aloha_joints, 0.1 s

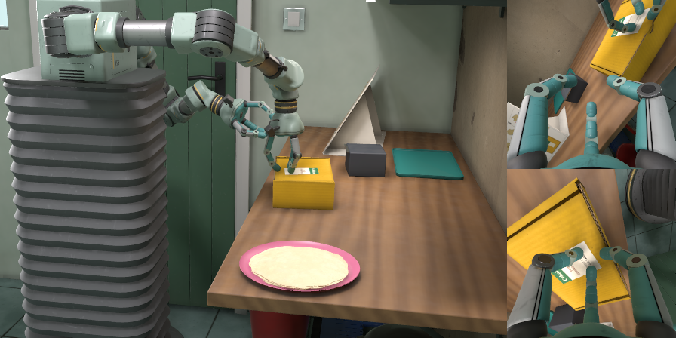R joints 95 9 -121 74 -98 72 94, 565 -42 87, 4 0 -100, -61 79 -2, 29, tips 0 -23 147, 19 12 147, -19 11 146. L joints 11 36 -40 135 9 -69 132, 490 139 149, 91 -27 -32, -38 -85 -37, 51, tips 0 35 147, 29 -16 147, -29 -16 146. Torso joints 427. Base. Camera 708 -1706 558, -13 95 -28, 99 14 2
[0.183, 0.632, -0.689, 2.361, 0.160, -1.210, 2.303, 0.36, 0.000, 0.035, 0.147, 0.029, -0.016, 0.147, -0.029, -0.016, 0.146, 1.654, 0.152, -2.113, 1.295, -1.711, 1.256, 1.641, 0.20, 0.000, -0.023, 0.147, 0.019, 0.012, 0.147, -0.019, 0.011, 0.146, 0.427, 0.000, 0.000, 0.000]

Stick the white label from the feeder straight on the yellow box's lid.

[0.175, 0.736, -0.642, 2.404, 0.215, -1.182, 2.329, 0.50, 0.000, 0.044, 0.147, 0.038, -0.021, 0.147, -0.037, -0.022, 0.146, 1.727, 0.214, -2.091, 1.383, -1.688, 1.285, 1.634, 0.55, 0.000, -0.048, 0.146, 0.040, 0.024, 0.146, -0.041, 0.024, 0.146, 0.427, 0.000, 0.000, 0.000]
